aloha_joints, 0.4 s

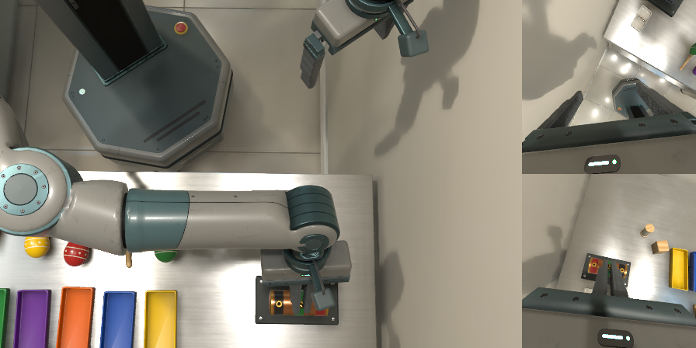R joints 84 -1 -96 55 -122 82 92, 824 -8 118, 42 -26 -87, -53 -85 0, 7. L joints -39 147 33 114 124 -58 49, 544 260 280, 0 0 -100, 0 -100 0, 128. Torso joints 781. Camera 717 -18 963, -14 10 -99, 57 82 0
[-0.679, 2.557, 0.571, 1.982, 2.165, -1.008, 0.847, 1.00, 1.473, -0.016, -1.667, 0.956, -2.127, 1.434, 1.608, 0.05, 0.781]

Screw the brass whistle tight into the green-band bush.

[-0.680, 2.558, 0.572, 1.980, 2.166, -1.009, 0.846, 1.00, 1.458, -0.201, -1.648, 0.580, -2.106, 1.515, 1.733, 0.00, 0.781]
